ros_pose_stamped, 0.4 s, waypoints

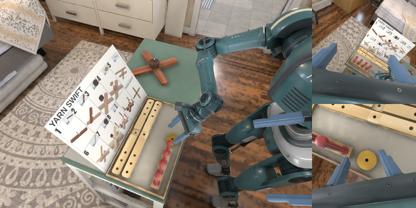R 453 46 70, 53 16 -83, 28 -96 0, 62. L 335 298 463, 86 -9 -50, 1 -98 20, 110. Base. Camera 523 434 777, 1 -60 -80, -100 -5 2
right_pose: {position: {x: 0.4525, y: 0.0457, z: 0.0704}, orientation: {x: -0.947, y: -0.135, z: -0.288, w: 0.042}}
right_gripper: {position: 0.0623}
left_pose: {position: {x: 0.3354, y: 0.2981, z: 0.4627}, orientation: {x: 0.863, y: 0.057, z: 0.494, w: 0.086}}
left_gripper: {position: 0.1100}
base: {forward: 0.0000, left: 0.0000, turn_left: 0.000}

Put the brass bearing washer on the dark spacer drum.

right_pose: {position: {x: 0.4532, y: 0.0451, z: 0.0281}, orientation: {x: -0.946, y: -0.136, z: -0.293, w: 0.039}}
